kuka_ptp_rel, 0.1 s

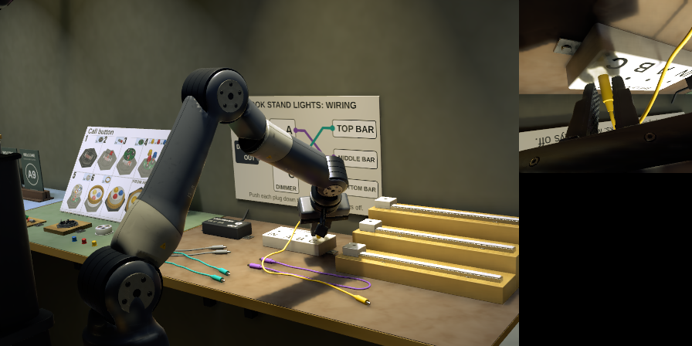R joints 13 42 79 53 47 -91, 650 2 55, 48 49 -73, -71 70 0, 17. Torso joints 388. Base. Camera -545 -829 497, 75 63 -20, 63 -77 -7

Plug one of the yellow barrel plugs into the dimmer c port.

GRIP(25.8)
